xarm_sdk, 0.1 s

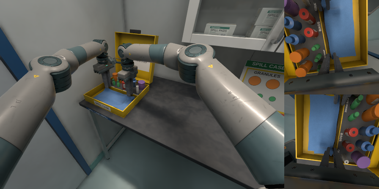R 731 53 56, 0 0 -100, 85 -53 0, 15. L 829 210 57, -1 0 -100, -85 53 1, 15. Base. Head -2 36. Camera 145 -2 478, 80 -3 -59, -4 -100 0
right.set_servo_cartesian([731.0, 53.4, 55.9, 180.0, 0.1, 58.2])
right.set_gripper_position(101)
left.set_servo_cartesian([829.0, 210.4, 57.2, 179.6, 0.0, -121.8])
left.set_gripper_position(101)
base.move(0.0, 0.0, 0.0)
head.move(-2.1, 36.0)

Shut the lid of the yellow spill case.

right.set_servo_cartesian([727.3, 52.8, 81.5, 180.0, 0.1, 58.2])
left.set_servo_cartesian([825.2, 210.0, 82.0, 179.6, 0.1, -121.8])
base.move(-0.2, -0.2, 0.0)
